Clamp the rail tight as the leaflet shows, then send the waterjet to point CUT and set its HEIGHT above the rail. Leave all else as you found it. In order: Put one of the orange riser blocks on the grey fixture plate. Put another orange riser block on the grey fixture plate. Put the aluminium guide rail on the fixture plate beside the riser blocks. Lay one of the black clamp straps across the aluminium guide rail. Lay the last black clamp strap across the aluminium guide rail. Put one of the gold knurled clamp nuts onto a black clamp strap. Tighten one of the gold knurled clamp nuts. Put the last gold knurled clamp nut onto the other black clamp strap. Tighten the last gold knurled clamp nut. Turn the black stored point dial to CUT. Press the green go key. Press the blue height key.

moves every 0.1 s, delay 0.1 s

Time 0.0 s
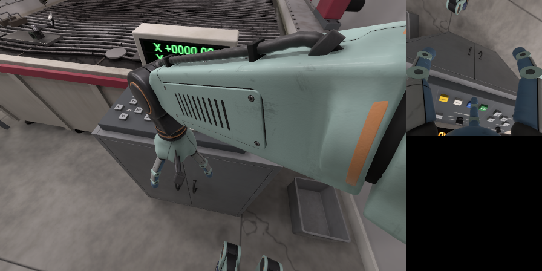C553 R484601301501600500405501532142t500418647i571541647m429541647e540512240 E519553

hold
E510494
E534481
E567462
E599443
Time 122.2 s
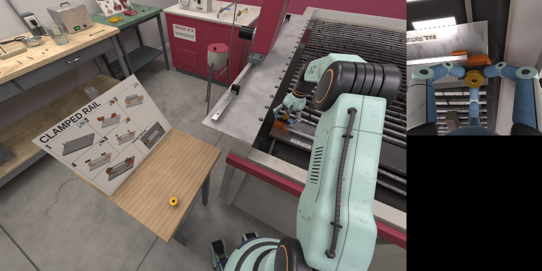C552 R603648392500600500449500586038t500473632i523514632m477513633e573550318 E488552

R500500500500442500500
R500500500500442500500
R500500500500441500500
R500500500500441499500
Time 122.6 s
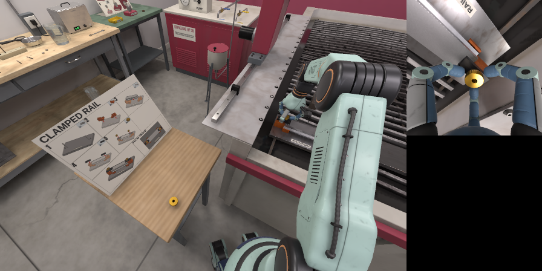C552 R603648392500600500401500515038t500473632i523514632m477513633e573550318 E488552

R500500500500441499500
R500500500500442500500
R500500500500445500500
R500500500500465500500
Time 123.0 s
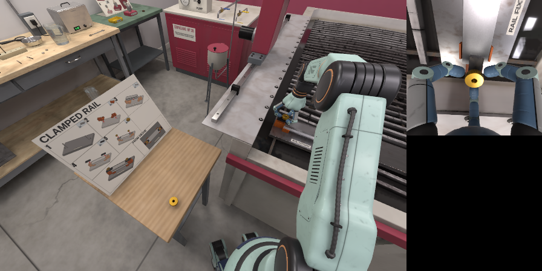C552 R603648392500600500426500433038t500473632i523514632m477513633e573550318 E488552

hold
hold
R500500500500500500500
hold
hold
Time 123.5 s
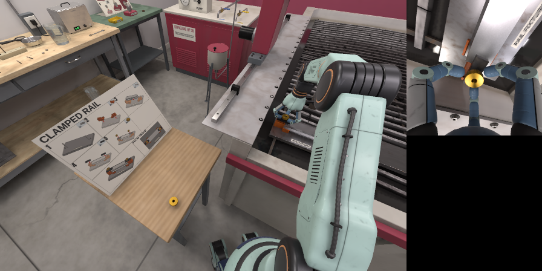C552 R603648392500600500441500419038t500473632i523514632m477513633e573550318 E488552

Rt500505500i496498500m505498500
R500500500500501500500
R500500500500502500500i496497500
R500500500500506500500t500503500i496497500m504497500
R500500500500526500500t500498500i500499500m500499500
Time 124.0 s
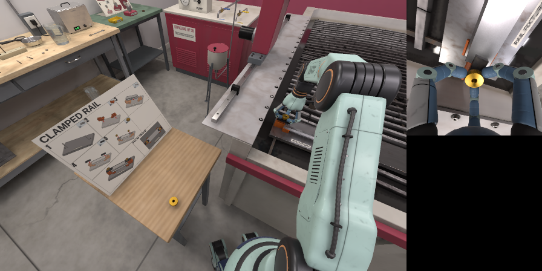C552 R603648392500600500439500421030t500477632i520511633m481512633e573550318 E488552

R500500500500547500500t500500499i497498498m504498498
R500500500500557500500t500503497i493497495m507496495
R500500500500559500500t500506497i490496494m509494494
R500500500500559500500i491497495
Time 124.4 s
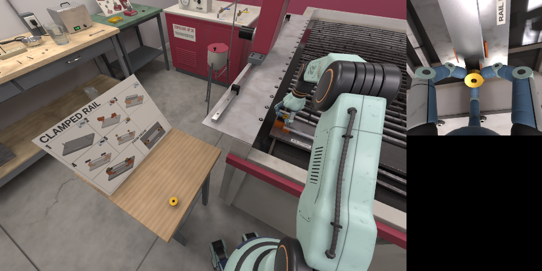C552 R603648392500600500402500478028t500477631i519510632m482511632e573550318 E488552

R501500500500559500500m507494495
R501499500500559501500i492497496
R500499500500559501500
R500500500500559500500
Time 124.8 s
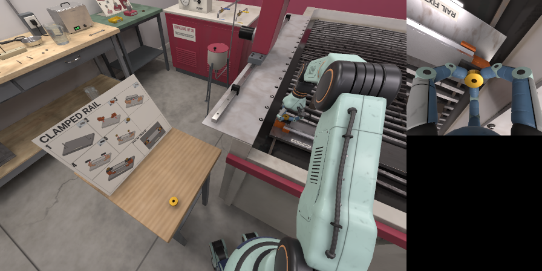C552 R603648392500600500422500562027t500478631i518510632m482510632e573550318 E488552

R500500500500558500500
R500499499500559500500
R500499499500559501500
R500500499500559501500
